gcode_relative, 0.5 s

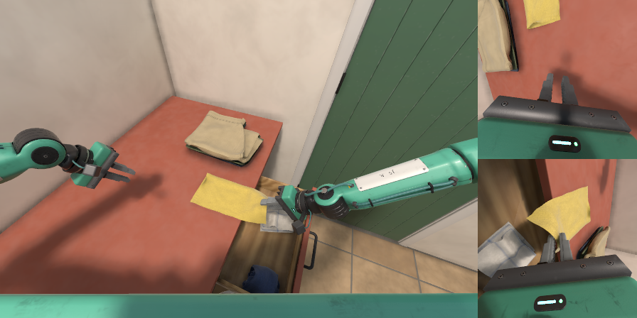R 445 -90 867, 30 72 -62, 24 57 79, 10. L 485 339 973, 31 -39 -87, -68 55 -49, 17. Base. Head 0 48. Camera 133 1 1441, 67 0 -75, 0 -100 0

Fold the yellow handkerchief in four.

T1 G91 G1 X-2.1 Y-9.7 Z20.8 A-10.0 B4.1 C-0.5 S0.4
T2 G91 G1 X0.0 Y0.3 Z-0.1
